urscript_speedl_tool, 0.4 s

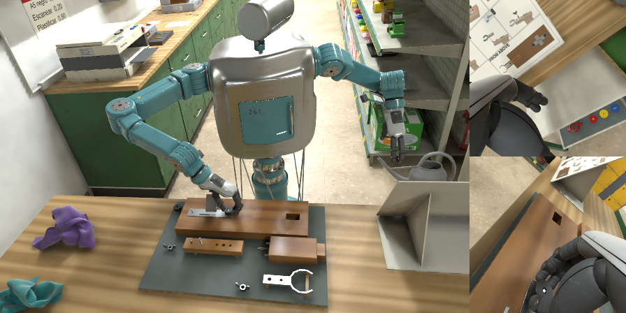R -117 752 782, -1 100 0, 94 1 -35, 17, tips 16 31 123, 24 62 124, 5 64 124. L 433 730 978, -1 99 13, -4 -13 99, 96, tips 15 12 123, 21 -106 124, 4 -106 125. Base. Camera 812, -8 58 81, 99 13 0

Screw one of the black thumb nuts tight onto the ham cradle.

speedl(in_tool([0.003, 0.003, 0.000, 0.00, 0.02, 1.42]), a=5) # right
rq_move(249) # right
set_thumb([0.000, 0.000, 0.000]) # right
set_index([0.000, 0.000, 0.000]) # right
set_middle([0.000, 0.000, 0.000]) # right
speedl(in_tool([0.000, 0.000, 0.000, 0.00, 0.00, 0.00]), a=5) # left
rq_move(0) # left
set_thumb([0.000, 0.000, 0.000]) # left
set_index([0.000, 0.000, 0.000]) # left
set_middle([0.000, 0.000, 0.000]) # left
set_base([0.000, 0.000, 0.000])
